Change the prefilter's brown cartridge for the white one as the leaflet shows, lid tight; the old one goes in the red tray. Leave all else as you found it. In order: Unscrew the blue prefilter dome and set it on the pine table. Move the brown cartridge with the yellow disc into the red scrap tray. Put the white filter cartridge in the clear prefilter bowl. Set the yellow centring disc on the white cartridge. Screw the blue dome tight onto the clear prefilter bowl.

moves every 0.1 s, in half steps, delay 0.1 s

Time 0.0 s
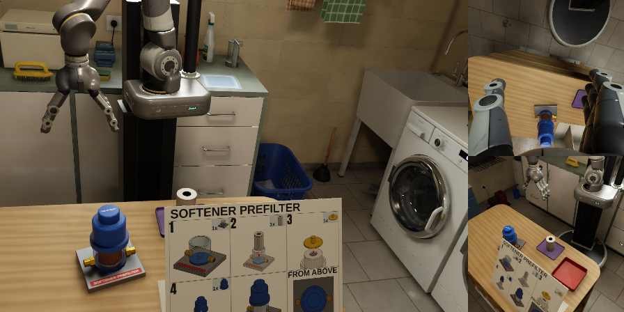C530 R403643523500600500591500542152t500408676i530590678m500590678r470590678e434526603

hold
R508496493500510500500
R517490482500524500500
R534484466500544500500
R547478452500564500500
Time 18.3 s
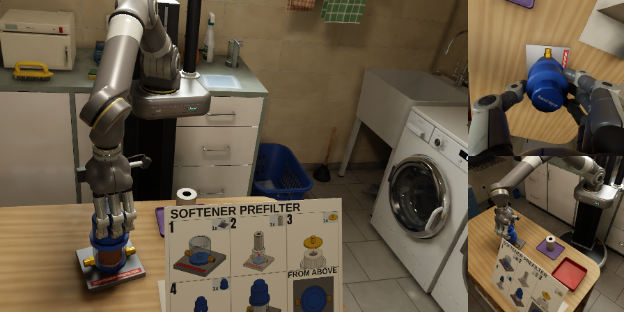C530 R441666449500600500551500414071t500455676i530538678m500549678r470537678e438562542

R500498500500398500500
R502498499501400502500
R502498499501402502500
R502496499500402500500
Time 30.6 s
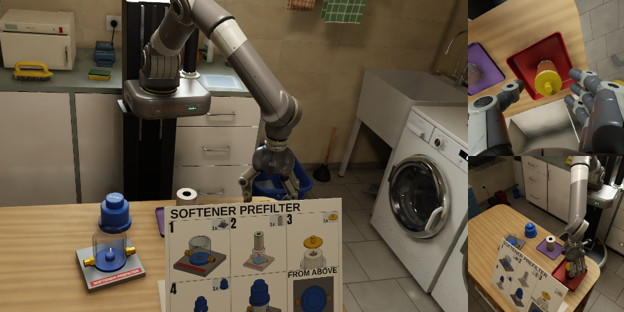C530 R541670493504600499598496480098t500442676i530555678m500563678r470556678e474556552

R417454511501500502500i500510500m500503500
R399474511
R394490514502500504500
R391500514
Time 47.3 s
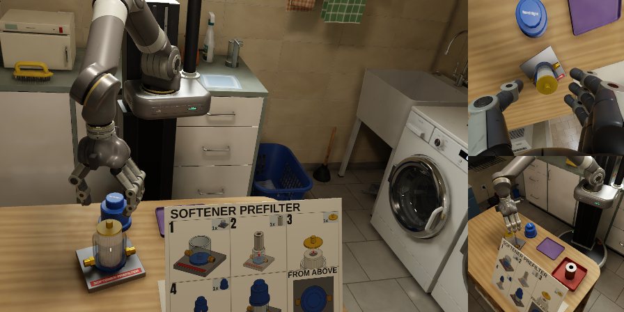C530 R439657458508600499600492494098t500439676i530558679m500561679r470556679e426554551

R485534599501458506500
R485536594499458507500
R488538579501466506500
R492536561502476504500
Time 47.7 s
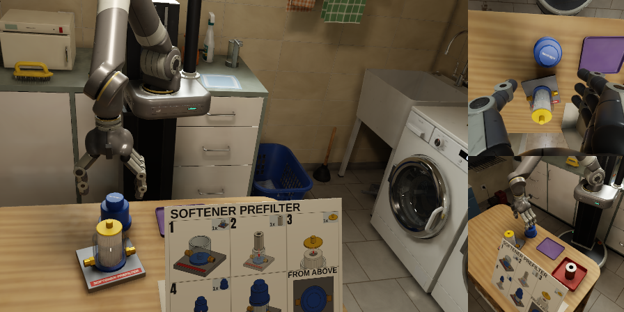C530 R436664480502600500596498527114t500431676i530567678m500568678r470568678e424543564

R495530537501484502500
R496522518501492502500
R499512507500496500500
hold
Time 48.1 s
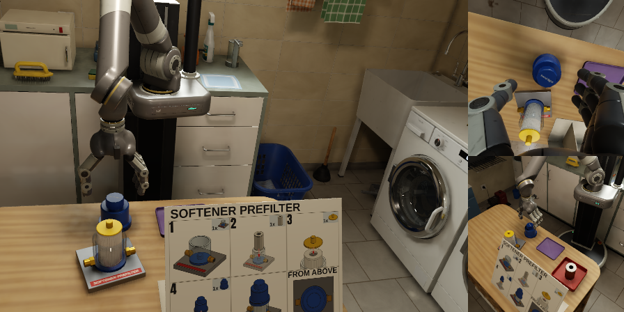C530 R434671490500600500592500540114t500431676i530567678m500568678r470568678e424541567

R500500500
hold
R500502500t500507500i500496500m500495500r500496500
R500510500i500489500m500488500r500489500
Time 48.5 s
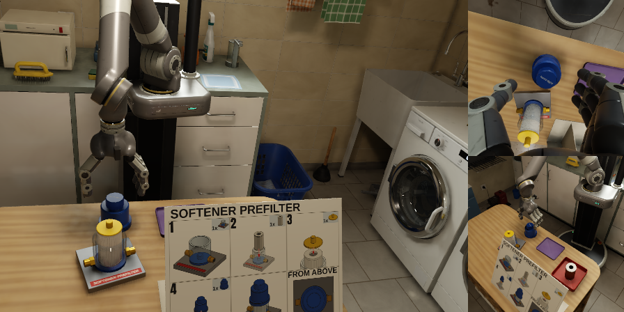C530 R435671490501600500591500540114t500430676i530567678m500568678r470568678e423542567

R500522500
R500540500t500502500i500495500m500494500r500495500
R500554500i500497500m500498500r500497500
R500558500501500502500m500499500
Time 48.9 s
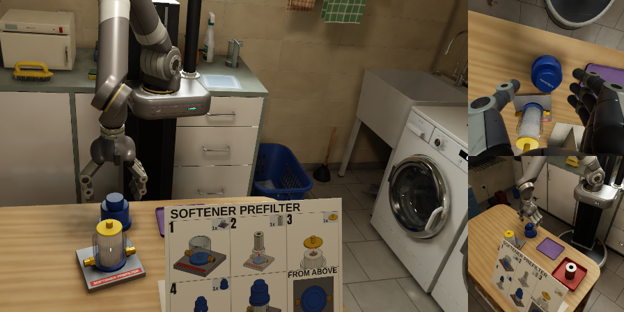C530 R434676490501600500592500540098t500437676i530558678m500558678r470558678e423544565

R500550500t500503500
R502536499t500501500
R500522500t500505500i500498500m500497500r500497500
Ri500499500m500499500r500499500
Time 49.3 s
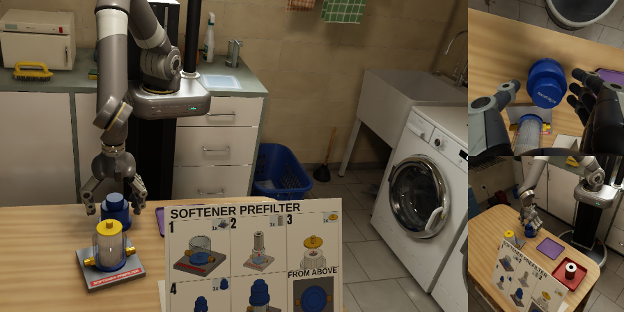C530 R435688490500600501591500540096t500437676i530557678m500557678r470557678e422549558

Rt500504500i500499500m500498500r500498500
R501500502t500502500i500501500m500501500r500501500
hold
Rt500503500i500496500m500495500r500496500
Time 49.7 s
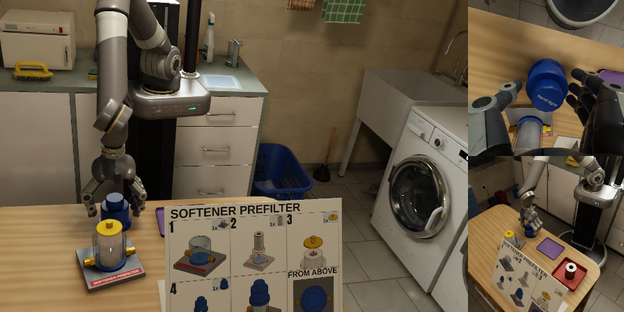C530 R434689490500600500592500540091t500441676i530556678m500556678r470555678e422549558

Rt500511500i500488500m500488500r500488500
Rt500511500i500488500m500488500r500488500
R500500500500502500500t500511500i500488500m500488500r500488500
Rt500511500i500489500m500502500r500490500
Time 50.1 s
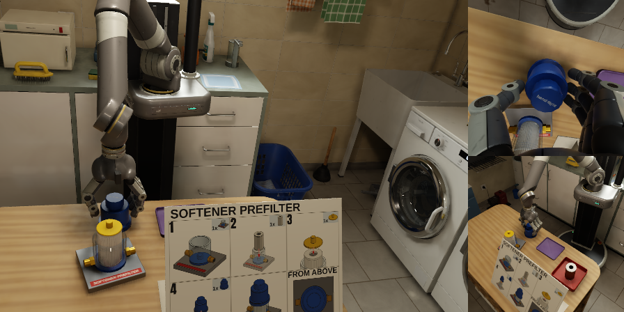C530 R435689490500600500592500540076t500448676i530547678m500547678r470547678e422549558

Rt500507499i500498500m500496500r500498500
R500496500t500515497i500496499m500490499r500496499
R500482500t500521495i500493498m500482497r500494498
R499462498500498500500t500519496
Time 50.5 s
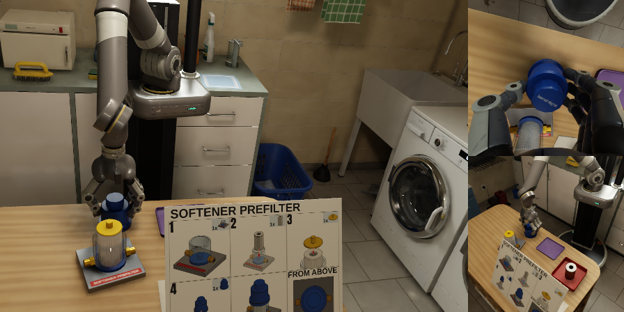C530 R434689490500600500592500540072t500454676i530540678m500549678r470540678e422549558

R500430496500492500500t500523495i500488498m500476496r500489498
R503404489500486500500m500476497
R505392472500478500500r500490499
R509392450500472500500e497490515
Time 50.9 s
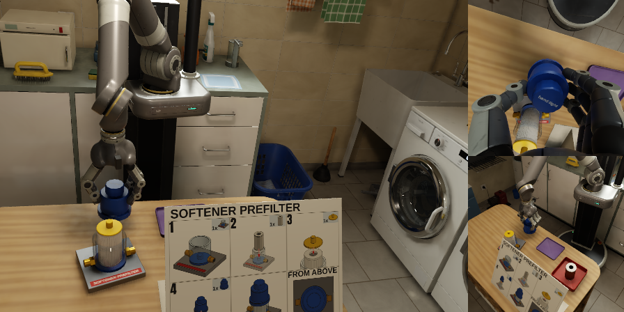C530 R435674489500600500589500545070t500455675i530538677m500548678r470538677e423543565

R513406427502468499500e495510487
R515420410502468499500
R518436395500468500500
R518450390500468500500
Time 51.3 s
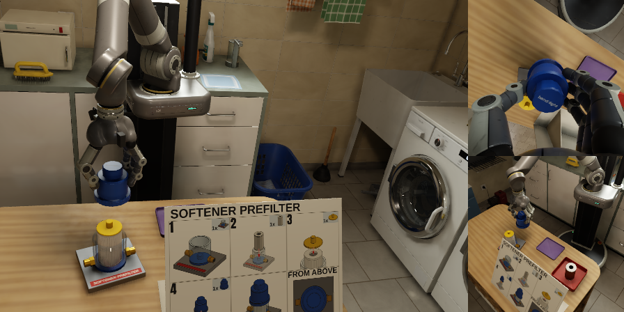C530 R437655476500600500578500562070t500455675i530538677m500548678r470538678e423544563

R517472397500474500500
R516492412498480501500
R511512444498486501500
R505520475498492501500
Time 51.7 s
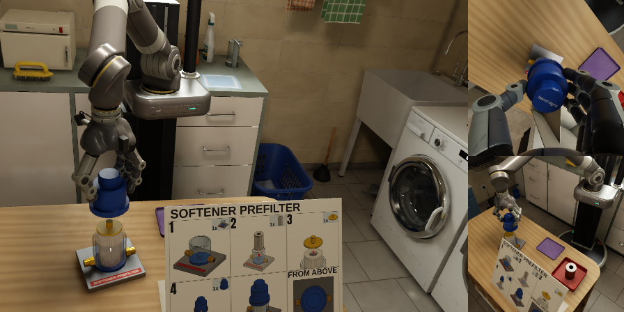C530 R440645454500600501563499578070t500455675i530538677m500548678r470538678e426558547

R501514493
hold
R500500500
hold
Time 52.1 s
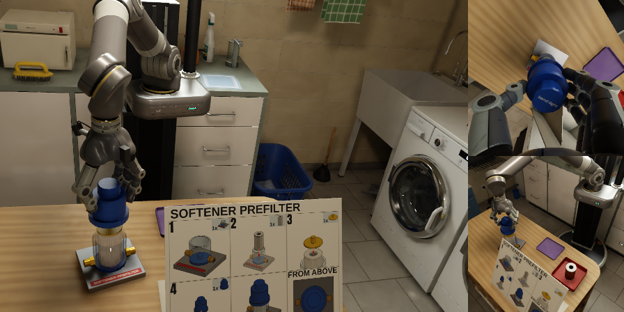C530 R442648448500600500559500581070t500455675i530538677m500548678r470538678e427562544

R500502500500498500500
R500510500500494500500
R500524500500488500500
R501538502500480500500
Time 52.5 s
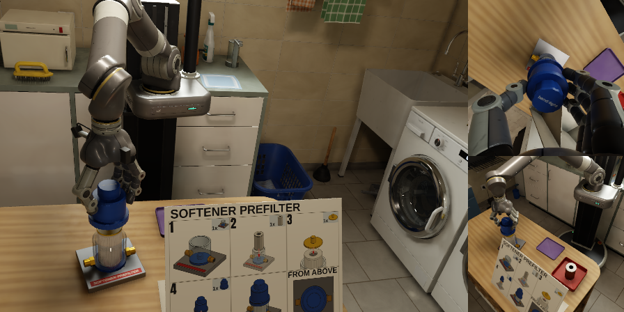C530 R442650448500600500556500583070t500455675i530538677m500548678r470538678e427562544

R501546502500478500500
R500544500500484500500
R500540500500492500500
R500532500
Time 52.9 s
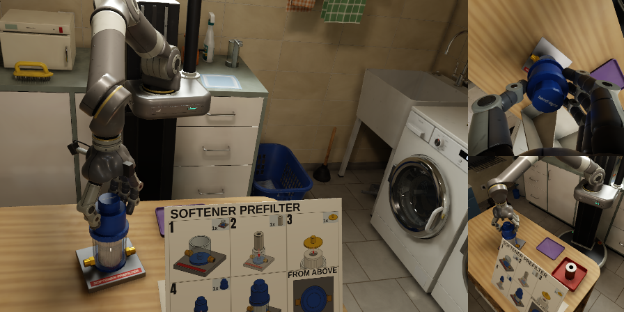C530 R442660448500600500544500590070t500455675i530538677m500548678r470538678e425565542

R500524500
R500516500
R501512502
R500506500
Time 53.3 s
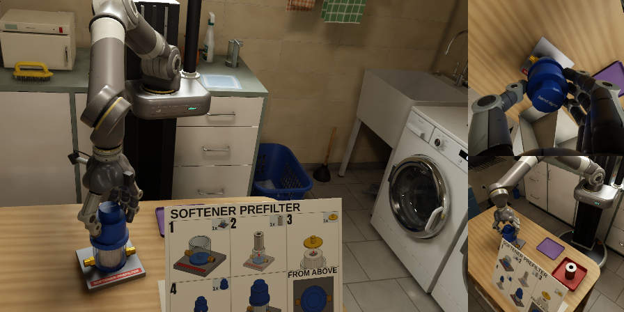C530 R442666448500600500544500590070t500454675i530538677m500548678r470537677e425567541

Ri500491498
hold
hold
R500504500498522501500
R500504500498548501500
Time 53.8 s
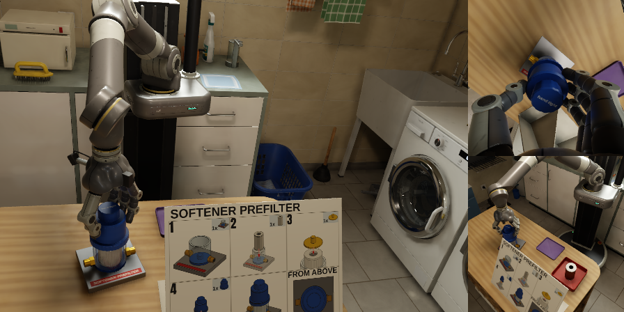C530 R442666448500600501544499590070t500454675i530538677m500548678r470537677e425567540

R500504500498574501500
R498504501498592501500e511492503
R499504503498598501500
R499504503498600501500
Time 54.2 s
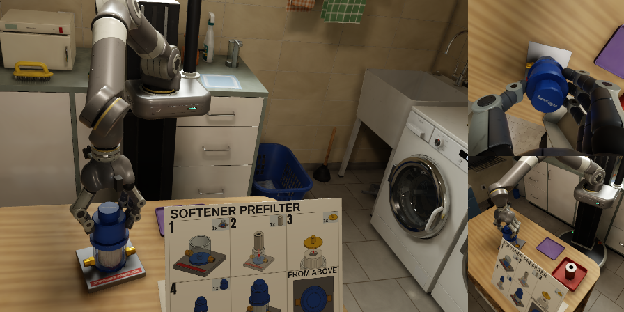C530 R441666448501600500577499563070t500454675i530538677m500548678r470537677e427566541

R499504503501602502500
R501504502501600502500
R501504502501600502500
R501504502501600502500
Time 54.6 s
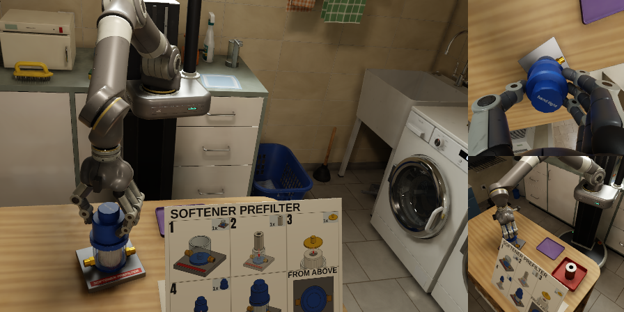C530 R441666448501600500600499491070t500454675i530537677m500548678r470537677e431564541

R501504502501600502500
R501504502501600502500
R501504502501602502500
R501504502500604500500e520498498
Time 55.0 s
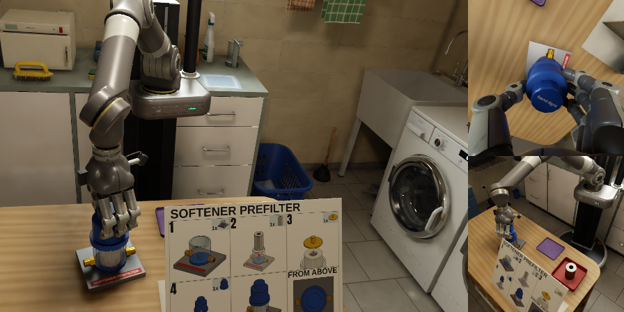C530 R441666449500600500565499424070t500454675i530537677m500548678r470537677e436563542

R501504502500604500500
R501504502502604499500
R503504501502604499500
R503504501502606499500
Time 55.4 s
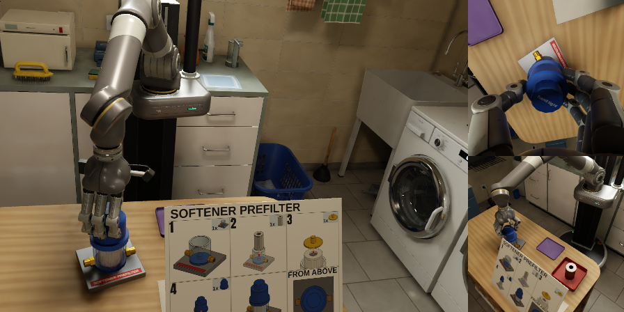C530 R442666449500600499481499402070t500454675i530538677m500548678r470537677e441562542

R503504501502606499500
R503504501502604499500i500492499m500477496
R503504501502604499500
R502504499502606499500
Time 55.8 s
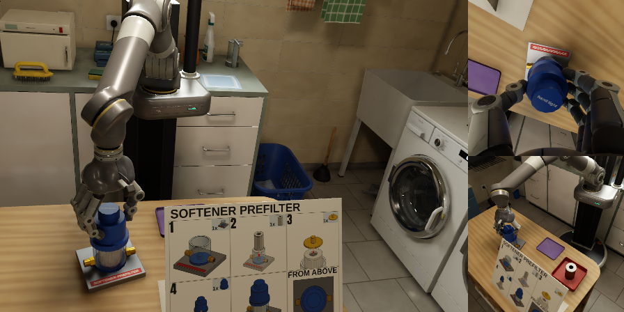C530 R442666449500600499421499438070t500454675i530538677m500548678r470537677e448562542

R502504499502606499500
R502504499499604498500
R500504500499604498500e520506496
R500504500499606498500
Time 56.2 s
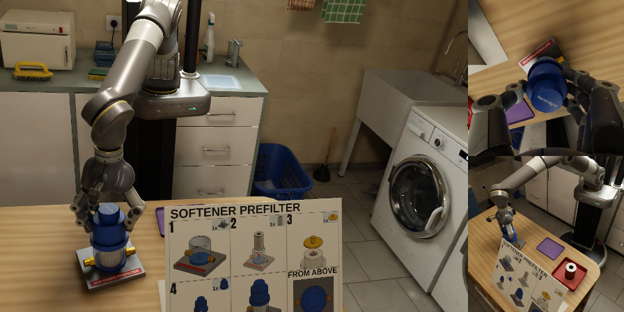C530 R442666448499600500403500524070t500454675i530538677m500548678r470537677e455564541

R500504500499608498500
R500504500499610498500
R500504500499610498500
R500504500499610498500
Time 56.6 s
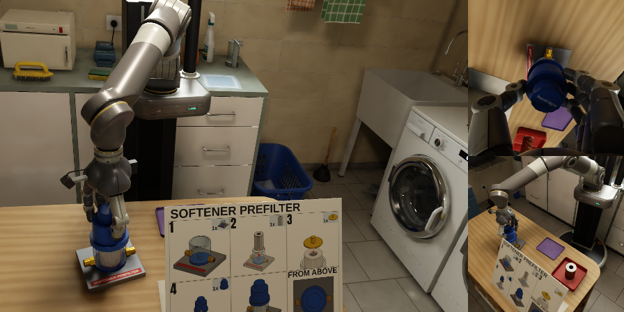C530 R442666448499600500452500588070t500454676i530537678m500547678r470537677e461566540

R500504500499610498500
R500504500499600498500
R500504500498578501500
R500504500498550501500
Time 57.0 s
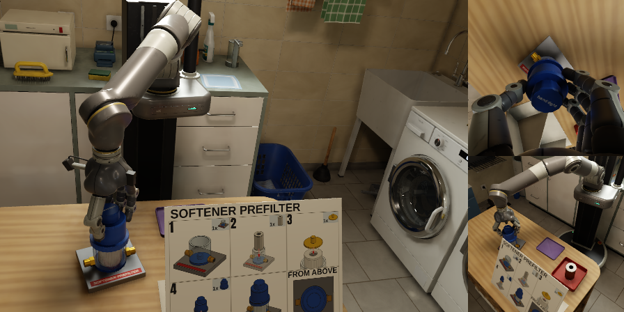C530 R442667448500600500532499595070t500454676i530537677m500547678r470537677e468570539

R500504500498522501500
hold
hold
Rt500519497i500494499m500482497r500494499
R501504497t500507500i500498500m500493500r500498500
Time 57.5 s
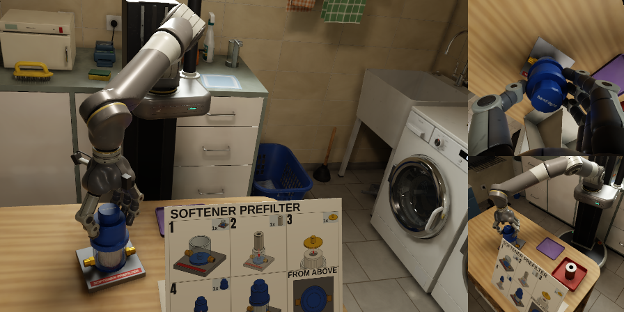C530 R441667448500600500552500585070t500454676i530537677m500547678r470537677e470571539

R501504497500498500500t500499500i500501500m500501500r500501500
Rt500498500i500502500m500502500r500502500
R501506497498496501500t500497500i500503500m500503500r500503500
R502504499498488501500t500496500i500504500m500503500r500504500
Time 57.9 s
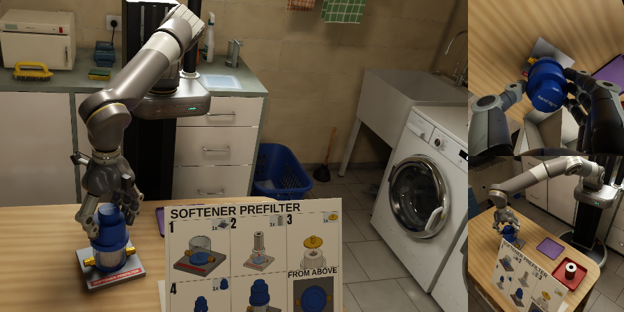C530 R441667448500600501551499586075t500452676i530540678m500550678r470539678e469572539

R502502499500472500500t500490500i500515500m500510500r500516500
R500500500500452500500t500493500i500517500m500508500
R502498499500424500500i500511500m500503500r500511500
R503498501500402500500t500498500i500503500m500497500
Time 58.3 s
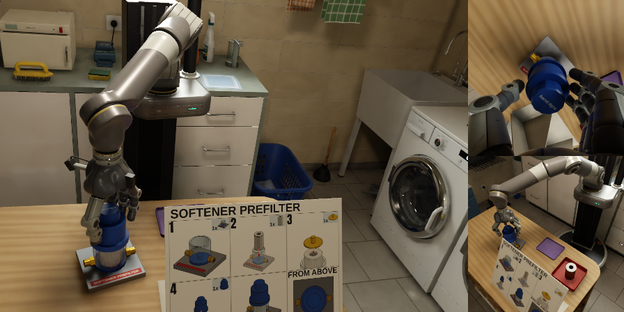C530 R442667448500600500523500597090t500445676i530554678m500558678r470553678e468571539

R503500501500394500500
R501500502500392500500
R501498502499392498500
R501500502499394498500
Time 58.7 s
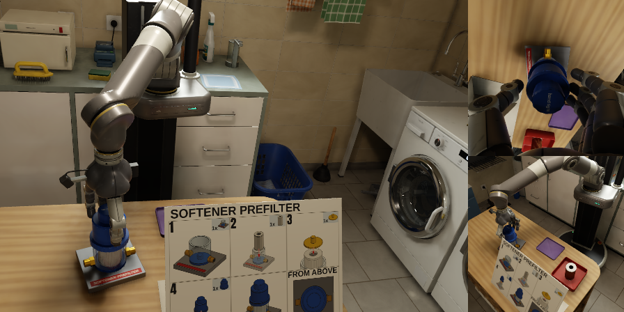C530 R442667448499600500453500588088t500444676i530555678m500555678r470554678e462567540

R501500502500392500500
R502500504500394500500
R501498502500394500500
R498498501500392500500
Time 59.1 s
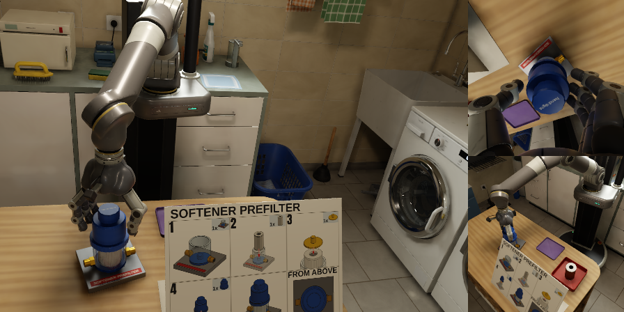C530 R443667448500600500401500514088t500444676i530555678m500555678r470554678e455564540

R498500501500394500500
R499500503500396500500
R499500503500398500500
R498500501500400500500
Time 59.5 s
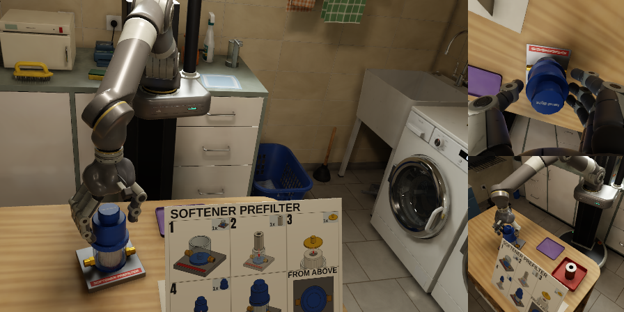C530 R442667449500600499423500436088t500444676i530555678m500555678r470554678e449563541

R498500501502398499500
R496498502503398501500
R496498500500398500500
R499500498500398500500
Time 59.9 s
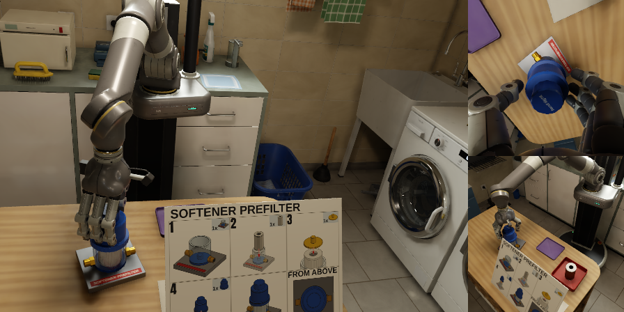C530 R442667449500600500492500400088t500444676i530555678m500555678r470554678e443563541

R499500498500398500500
R500500500500398500500e468504499
R498500501500398500500
R497500499500398500500
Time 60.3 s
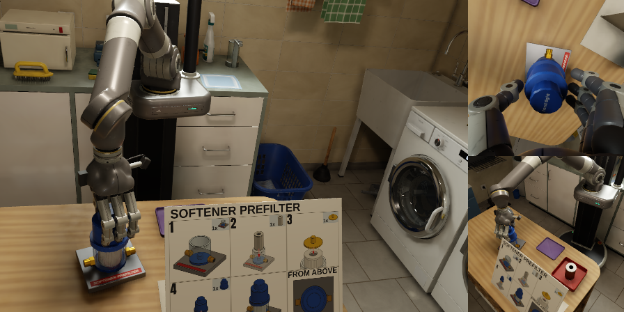C530 R442667449500600500559500419088t500444676i530555678m500555678r470554678e437563541

R499500498500398500500
R501500497500398500500
R499500498500400500500
R499500498500402500500
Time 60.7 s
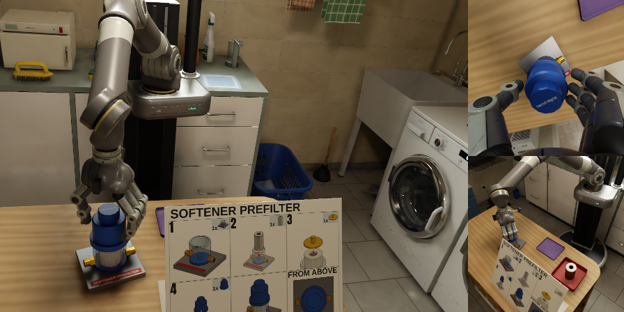C530 R441667448500600500599500486088t500444676i530555678m500555678r470554678e431564541

R501500497501402502500
R502500499501402502500
R502500499500404500500
R500500500500420500500
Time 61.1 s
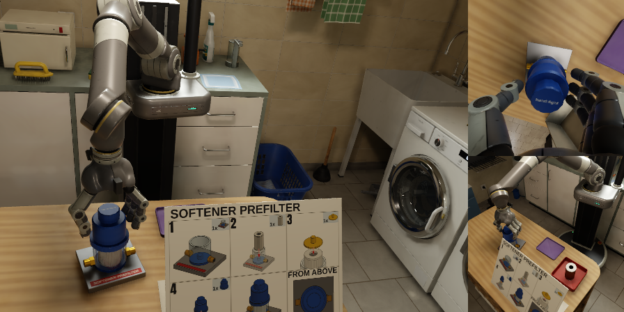C530 R442667448500600500575500566088t500444676i530555678m500555678r470554678e427566540

R502500499500440500500
R502500499500468500500
R500500500500490500500
hold
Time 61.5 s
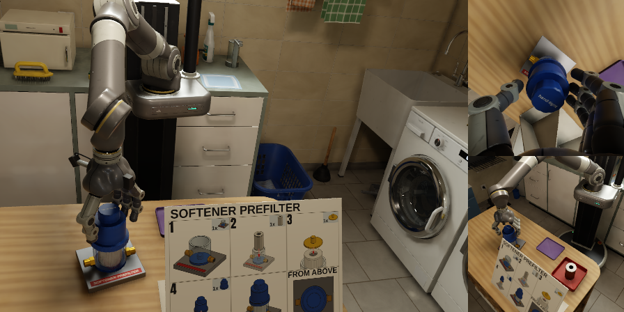C530 R442667448500600500545500590088t500444676i530555678m500555678r470554678e425567540

hold
R500500500500502500500t500508500i500492500m500493500r500492500
Rt500512500i500488500m500488500r500488500
R500500500500502500500t500512500i500488500m500488500r500488500
Rt500512500i500488500m500501500r500488500
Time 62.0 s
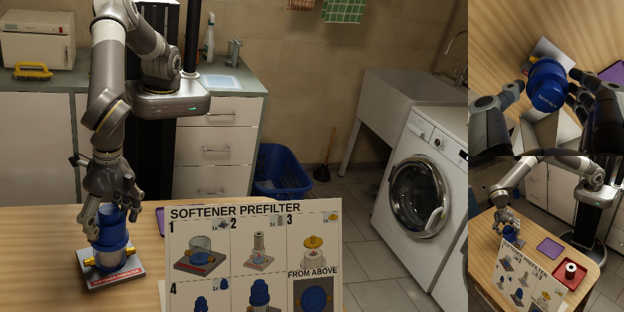C530 R442667448500600500545500589078t500449676i530549678m500550678r470549678e425567540

R499500498500506500500t500503499i500499500m500498499r500499500
R500500500500512500500t500511498i500498500m500492499r500498500
R499500503500528500500t500519496i500494499m500485499r500495499
R499500503500548500500t500521495i500491498m500484498r500492498
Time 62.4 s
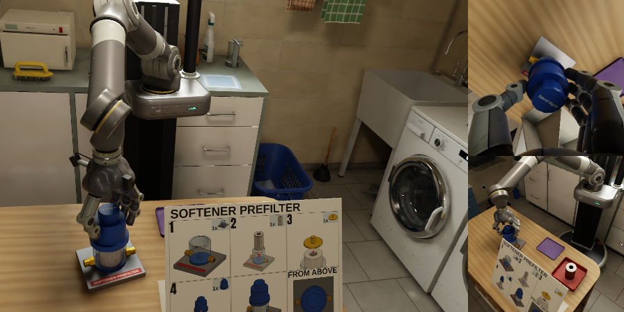C530 R442667448500600500549500587073t500454676i530542678m500550678r470541678e425567540

R499500503500572500500t500524495i500488498m500480498r500489499
R499498503500590500500t500524495i500488498r500491499e510494501
R502498504500598500500m500480498
R502500504500598500500
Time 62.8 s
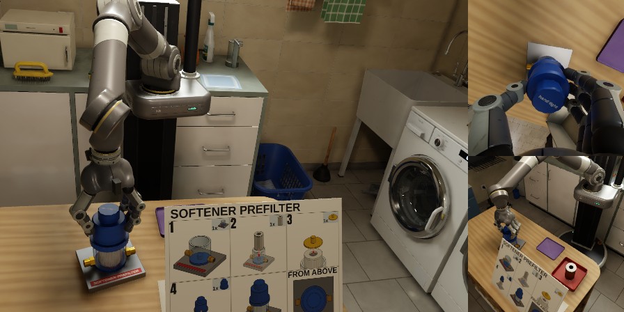C530 R441667448500600500586500551070t500455676i530540678m500549678r470538678e428566540

R502500504500600500500i500490498
R502500504500602500500
R504500503500602500500
R504500503500602500500
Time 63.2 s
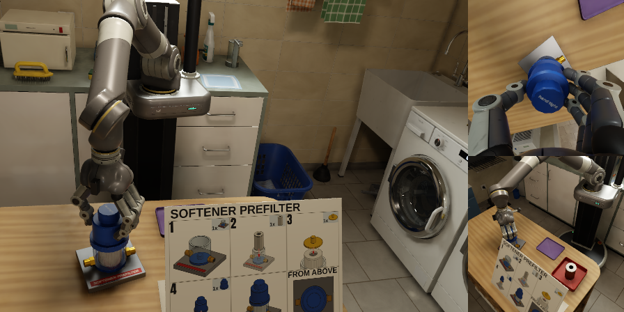C530 R441667448500600500599500484070t500455676i530540678m500549678r470538678e432564541

R504500503500602500500
R505500502500602500500
R504500500500602500500
R504500500500602500500
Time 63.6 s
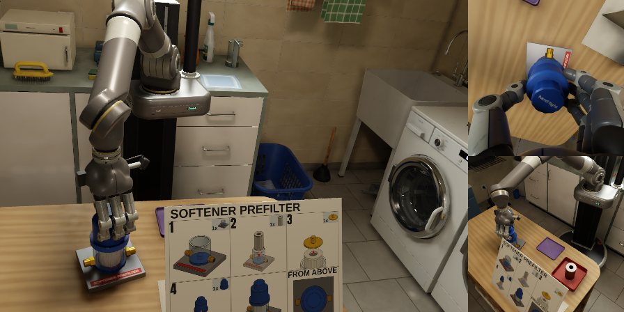C530 R441667449500600500549500413070t500455676i530540678m500549678r470538678e438563541

R506500499500600500500
R505500497500602500500e521500500
R505500497500602500500
R505500497500602500500
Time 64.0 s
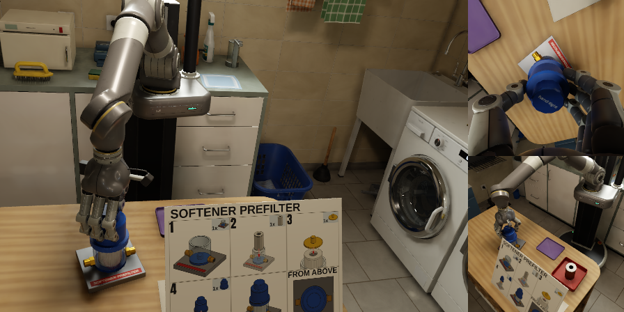C530 R442668449500600500471500404070t500455676i530539678m500549678r470538678e443563541

R504500495498602501500
R504500495498602501500
R503500496499602498500
R502500495499604498500
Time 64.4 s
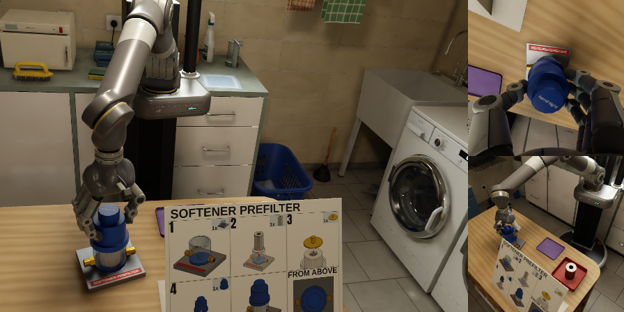C530 R442668449500600500417500445070t500455676i530540678m500549678r470538678e450563541

R502500495500606500500
R500500496500606500500
R500500496500606500500
R498500496498608501500
